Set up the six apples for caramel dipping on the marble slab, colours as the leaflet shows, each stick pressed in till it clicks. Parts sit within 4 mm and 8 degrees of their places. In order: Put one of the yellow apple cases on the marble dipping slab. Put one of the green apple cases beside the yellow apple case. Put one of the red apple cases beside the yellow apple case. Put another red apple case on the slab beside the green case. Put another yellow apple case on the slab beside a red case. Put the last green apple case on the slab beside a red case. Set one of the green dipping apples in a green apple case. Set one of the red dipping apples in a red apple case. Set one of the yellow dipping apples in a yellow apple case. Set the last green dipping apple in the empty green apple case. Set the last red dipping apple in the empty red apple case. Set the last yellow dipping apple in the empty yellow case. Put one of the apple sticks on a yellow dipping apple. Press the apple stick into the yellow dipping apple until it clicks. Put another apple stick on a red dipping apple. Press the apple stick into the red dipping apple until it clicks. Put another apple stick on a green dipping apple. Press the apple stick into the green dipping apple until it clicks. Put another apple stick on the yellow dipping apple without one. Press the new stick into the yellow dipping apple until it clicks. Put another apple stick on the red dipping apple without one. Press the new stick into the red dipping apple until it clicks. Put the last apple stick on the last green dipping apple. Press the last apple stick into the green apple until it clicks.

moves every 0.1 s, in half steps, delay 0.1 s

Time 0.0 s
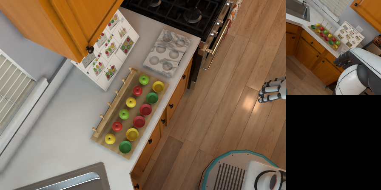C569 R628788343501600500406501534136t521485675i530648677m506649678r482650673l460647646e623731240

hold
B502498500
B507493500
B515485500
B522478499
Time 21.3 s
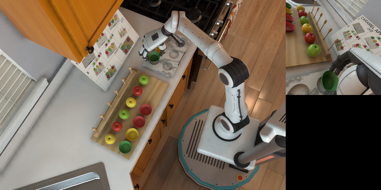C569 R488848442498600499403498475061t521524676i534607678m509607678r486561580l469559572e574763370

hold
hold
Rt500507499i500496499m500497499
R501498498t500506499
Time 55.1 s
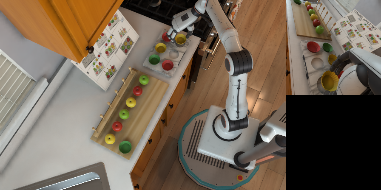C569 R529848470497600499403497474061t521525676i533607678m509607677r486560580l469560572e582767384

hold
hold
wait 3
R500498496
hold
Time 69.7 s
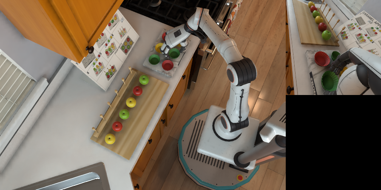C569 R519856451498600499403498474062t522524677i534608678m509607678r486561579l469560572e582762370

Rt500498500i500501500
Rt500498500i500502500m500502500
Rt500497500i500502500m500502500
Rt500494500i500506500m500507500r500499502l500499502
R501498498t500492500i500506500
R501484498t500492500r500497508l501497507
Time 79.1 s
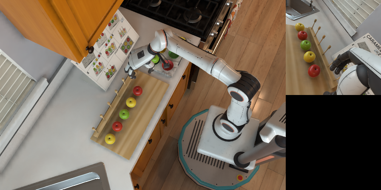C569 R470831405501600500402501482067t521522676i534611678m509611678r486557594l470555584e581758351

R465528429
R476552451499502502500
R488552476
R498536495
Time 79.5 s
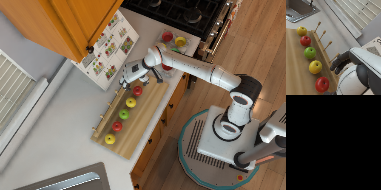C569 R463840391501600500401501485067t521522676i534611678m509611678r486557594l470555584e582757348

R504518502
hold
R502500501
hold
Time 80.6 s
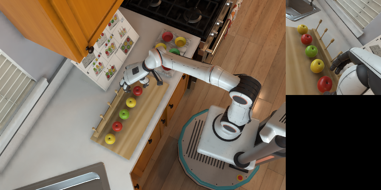C569 R463844391500600500401500484067t521522676i534611678m509611678r486557594l470555584e581757348

R503552499
R503534499
R503516499
R502504501
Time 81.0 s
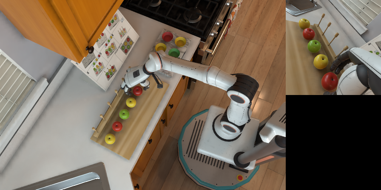C569 R463852391500600499401500484067t521522676i534611678m509611678r486557594l470555584e580758349

hold
hold
R503500499t500503500i500497500m500498500
Rt500508500i500492500m500492500
R500500500t500512500i500488500m500488500
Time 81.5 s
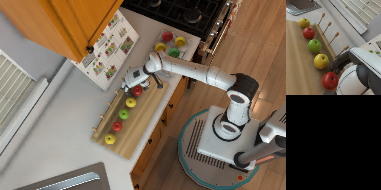C569 R463853391500600500401500484061t521525676i534607678m509608678r486557594l470555584e580758349

Rt500506500i500494500m500494500
Rt500502500i500499500m499500500r500500499
Rt501506499i499499499m500500499r500500496l500501497
Rt501508498i499497499m500498499l501500496
Rr500500496l501501496
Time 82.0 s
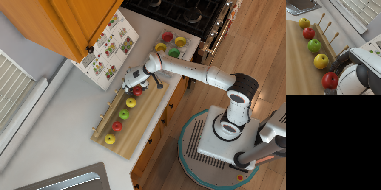C569 R463853391500600500401500484050t521531676i534603678m509602677r486557592l470556583e579758350

Rt500508499i500494499m500496499r500500496l501501496
R503496499r500500496
R503484499r500501496l500501497
R503464499t501508499i499494500r500501496l500501497
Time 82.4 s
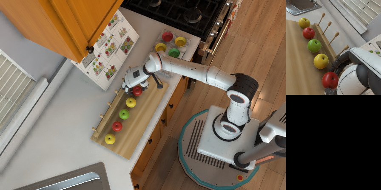C569 R463852391500600500401500484048t521532676i534602678m509601677r486557586l470557578e580758349

R504434502m500496500r500501496l500501497
R507414508
R521426536t501509499i499494499r499501497l500501497
R538454568500498500500
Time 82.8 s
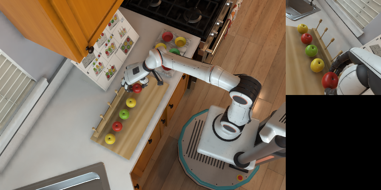C569 R464838393500600500401500484048t521532676i534602678m509600678r486558582l469558574e583757348

R547480586
R551492595500496500500r500502499
R551500595
R551500595499498497500
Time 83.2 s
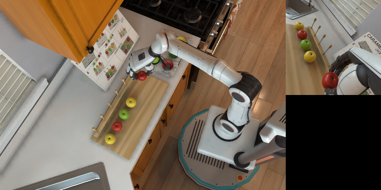C569 R473834409499600500402499482048t521532677i534602678m509600678r486559580l469559572e582757351

R553500596499496497500
R553500596
R553502596501498498500
R550500593501498498500
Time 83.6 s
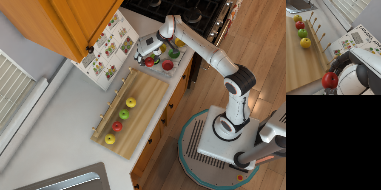C569 R483834430499600499402499480047t521532677i534602678m509600678r486560580l469559572e578759360

R552500594501496498500
R550500593
R550500593501498498500
R552500594503498499500
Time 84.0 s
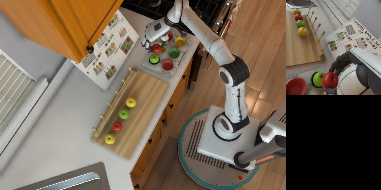C569 R494834451499600499402499478047t521532677i534602678m509600678r486560580l469559572e575763373

R553500592503496499500
R549502590
R543520580501498498500
R536540565
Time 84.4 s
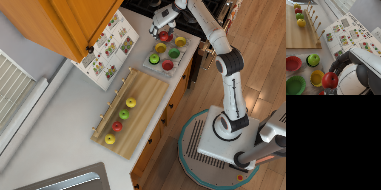C569 R506835474499600500403499475047t521532677i534602678m509600678r486560580l469559572e573774392

R520544535
R508534511
R502518496
R500504496
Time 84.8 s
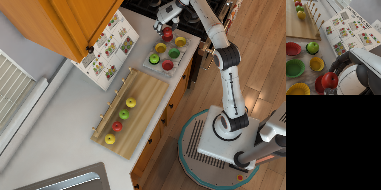C569 R510844481500600499403500475047t521532677i534602678m509600678r486560580l469559572e573777396

hold
hold
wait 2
R500496496
R499496493
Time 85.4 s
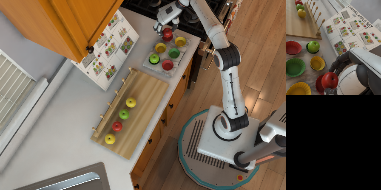C569 R510844481500600500403500475047t521532677i534602678m509600678r486560580l469559572e573777396

hold
hold
hold
R503518499
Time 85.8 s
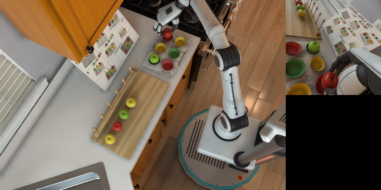C569 R509844480500600500403500475047t521532677i534602678m509600678r486560580l469559572e573776395

R506536501
R504536500
R503522499
R501510498
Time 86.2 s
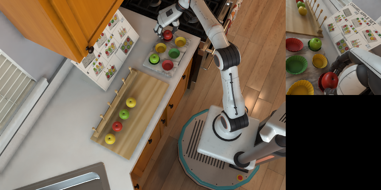C569 R510851481500600500403500475047t521532677i534602678m509600678r486560580l469559572e573777396

hold
hold
R502498496t502507499i500496499m500497499r500501500
R500500496t501502500i500498500m500499500
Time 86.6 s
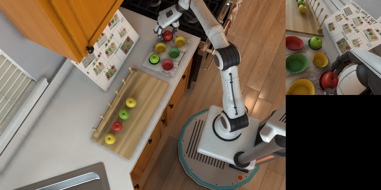C569 R510852481500600500403500475048t521532677i534601678m509600678r486560580l469559572e573777396

Rt500499500i500501500m500501500r500499500
R501500498t500499500i500501500m500502500r500499500
Rt500498500i500502500m500502500
R501498498t500498500i500503500m500503500
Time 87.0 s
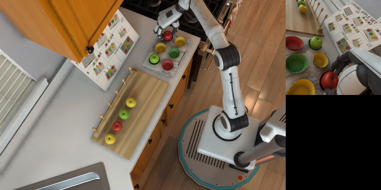C569 R510852481500600500403500475051t521530677i534603678m509602678r486559580l469559572e573777396

R501482498t500495500i500506500m500506500r500500502l500499502
R499462497t500492500i500507500m500508500r500497504
R500434496t500494500r500498508l501498507
R498414492l501498505
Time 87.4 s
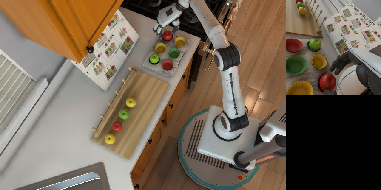C569 R510847481500600500403500475065t521524677i534610678m509609678r486558583l469558574e573777396

R486418467m500501500r500500504
R470438438r500500503l501498504
R456468417500502500500r500500503
R452488408r499500503l501499503
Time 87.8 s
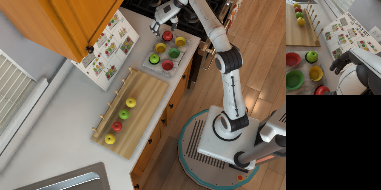C569 R505832472500600500403500475068t521522677i534611678m509611678r486557590l470555581e573773390

R452498404498502499500r499500503l500500502
R452498404497502501500r500500503
R451496406499502502500r500500502l500501502
R451496406499502502500
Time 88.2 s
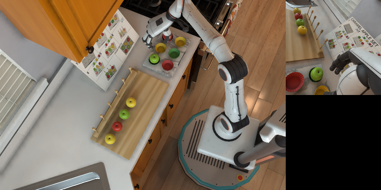C569 R493831449500600500403500477068t521522677i534611678m509611678r486557594l470555584e575763371

R452498404499502502500
R452498404499504502500
R451496406
R451498406499502502500
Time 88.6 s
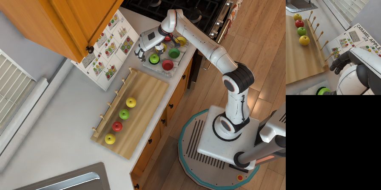C569 R482831428500600500402500480068t521522677i534611678m509611678r486557594l470555585e578759359

R451498406499502502500
R453496406499502502500
R451496406499502502500
R451498406499502502500
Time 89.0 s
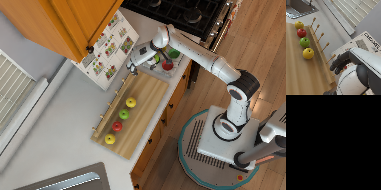C569 R471831407500600500402500482068t521522677i534611678m509611678r486557594l470555585e581758351

R451498406499502502500
R452498408499502502500
R453498406499502502500
R453502409499502502500
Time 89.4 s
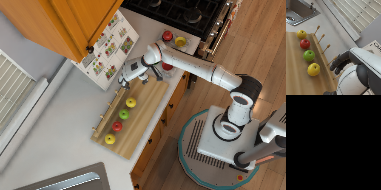C569 R462831389501600500401501483068t521522677i534611678m509611678r486557594l470555585e582757348

R460524426
R470548445499502502500
R484552471
R496540491
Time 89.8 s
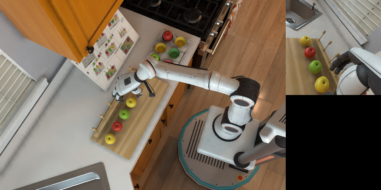C569 R454838374501600500401501485068t521522677i534611678m509611678r486557594l470555585e581757346

R502522501
hold
R503498504
hold
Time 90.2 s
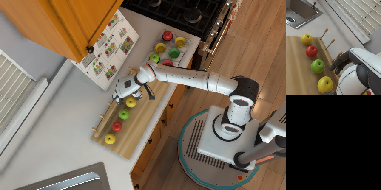C569 R454842374500600500401500485068t521522677i534611678m509611678r486557594l470555585e580757347

R502502501
R502524501
R503546504
R503548504
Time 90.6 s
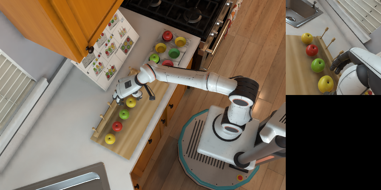C569 R454847374500600500401500485068t521522677i534611678m509611678r486557594l470555585e579757347

R502534501
R503518499
hold
hold
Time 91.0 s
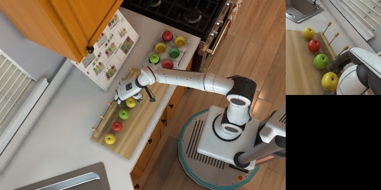C569 R454852374500600500401500485068t521522677i534611678m509611678r486557594l470555585e578758348

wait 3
R501498503
R503500504
hold
hold
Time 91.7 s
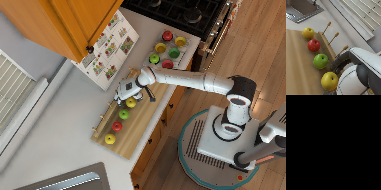C569 R454852375500600500401500485068t521522677i534611678m509611678r486557594l470555585e578758348

hold
Rt500506500i500493500m500494500
R501500498t500512500i500488500m500489500
Rt500512500i500488500m500488500
R502500501t500503499i499498499m500499499r500500499l500500499
Rt501504499i499498499m500501499r500501497l501500497
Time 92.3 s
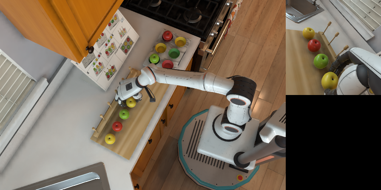C569 R454853374500600500401500485049t521530677i534602679m509601678r486557594l470555585e578758348

Rt501509498i499496499m500499499r500500496l501501496
Rr500500496l501501496
Rt501509499i500493499m500496500r500500496l501501496
Rm500496499r500500496l501501497
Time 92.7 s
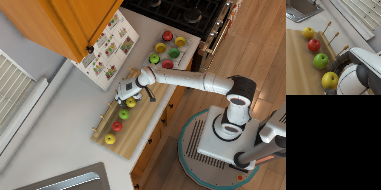C569 R454853375500600500401500485048t521532676i534602678m509601677r486557590l470556581e578758348

R503496499i499492499m500496499r500501496l500501497
R503484499t501509498r500501496l500501497
R502466501
R504436502t501510498r500501496l500501497
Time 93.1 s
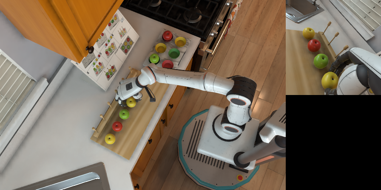C569 R454852374500600500401500485047t521532677i534601678m509600677r486558585l470558576e578758347

R507416508
R521426534
R536452565500498500500r499502498l500501498
R546476584500496500500
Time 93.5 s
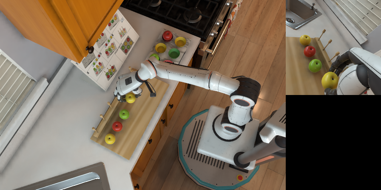C569 R457836380500600500401500485047t521532676i534601678m509600677r486559581l469559573e583757347

R548492592500496500500
R551500595
R552500594499496497500
R552500594
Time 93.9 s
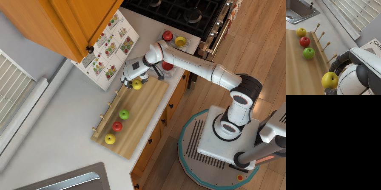C569 R465834397499600500402499482047t521532676i534601678m509600677r486560580l469560572e582757349

R550500593501498498500
R550500593501498498500
R550500593501496498500
R550500593
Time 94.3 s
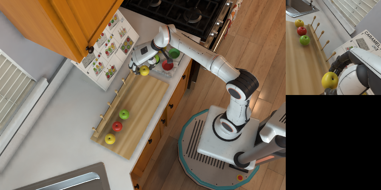C569 R477834420499600499402499479047t521532676i534601678m509600677r486560580l469560572e578759357

R552500594501498498500
R552500594501496498500
R550500593
R550500593501498498500
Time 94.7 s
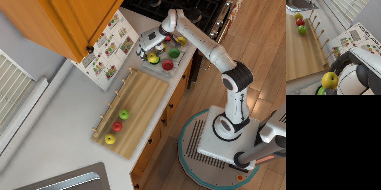C569 R488834440499600500403499477047t521532676i534601678m509600677r486560580l469560572e575762368

R548504589501498498500
R543522580501498498500
R535540562501498498500
R521544534
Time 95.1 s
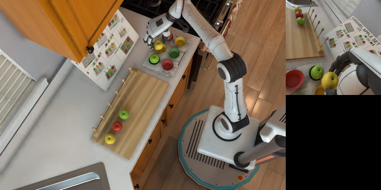C569 R497838459500600499403499475047t521532676i534601678m509600677r486560580l469560572e573767381

R507534508
R501518498
R501504498502500501500
hold
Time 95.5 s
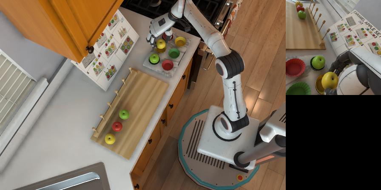C569 R499844462500600499403500475047t521532676i534601678m509600677r486560580l469560572e573768382

R502496496
R500500496
R499518497
R501536498
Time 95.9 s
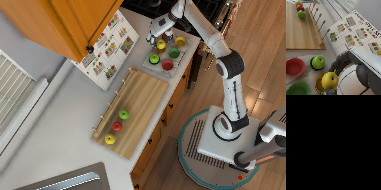C569 R499845462499600500403499475047t521532676i534601678m509600677r486560580l469560572e573768382

R501536498
R503524499
R501510498
hold
